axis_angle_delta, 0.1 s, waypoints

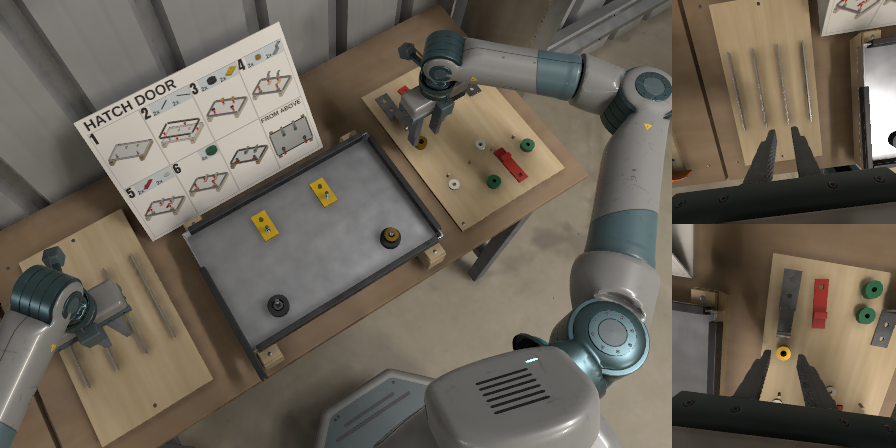R 595 -356 49, -1 0 -100, 0 -100 0, 45. L 518 370 137, 0 0 -100, 0 -100 0, 26. Base. Camera 139 155 1169, 31 -20 -93, -53 -85 0

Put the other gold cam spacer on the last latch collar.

right position: 0.0 0.1 -1.9; rotation: -0.23 -0.71 -0.66 0.6
left position: 0.0 0.0 0.0; rotation: -0.53 -0.01 0.85 0.3
base: 0.0 0.0 0.0
